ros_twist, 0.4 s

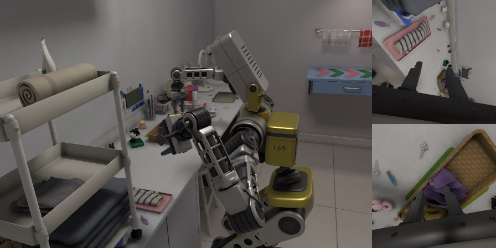R 511 -323 895, 0 0 -100, 59 81 0, 37. L 274 376 1046, 72 -35 -60, 45 -42 78, 46. Base. Camera -159 1219 1492, 35 -86 -37, -93 -36 -6

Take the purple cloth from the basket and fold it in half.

right_twist: {linear: {x: 0.011, y: 0.017, z: -0.022}, angular: {x: 0.00, y: 0.00, z: 0.63}}
right_gripper: {position: 0.037}
left_twist: {linear: {x: 0.047, y: -0.110, z: -0.035}, angular: {x: 0.25, y: 0.00, z: -0.62}}
left_gripper: {position: 0.049}
cmd_vel: {linear: {x: 0.000, y: 0.000}, angular: {z: 0.000}}
